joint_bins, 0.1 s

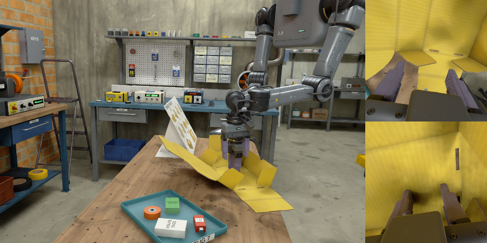R joints 10 -8 -40 55 0 -67 49, 366 31 15, 0 0 -100, -15 -99 0, 50. L joints 13 -2 3 76 -32 -94 -68, 478 204 146, -8 -1 -100, -99 14 8, 73. Torso joints 713. Base. Camera 1067 1103 482, -37 -91 -20, -93 38 3

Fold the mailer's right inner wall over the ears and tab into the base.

128 128 128 128 128 128 128 136 129 128 129 127 128 128 127 255 128 128 128 128
